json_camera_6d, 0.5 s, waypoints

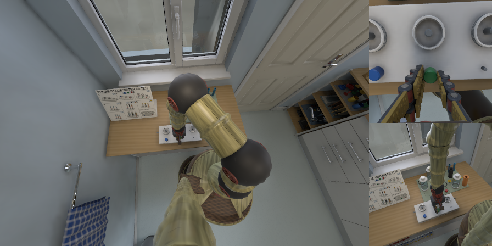R -36 117 1000, 0 36 93, 100 -8 3, 24. Camera 1060, 0 -36 -93
{"arm": {"position": [-0.036, 0.117, 1.000], "rotation": [-0.091, -0.929, 0.360, 0.996, -0.084, 0.034], "gripper": 0.024}}

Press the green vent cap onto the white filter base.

{"arm": {"position": [-0.036, 0.125, 1.020], "rotation": [-0.091, -0.929, 0.360, 0.996, -0.085, 0.034], "gripper": 0.000}}
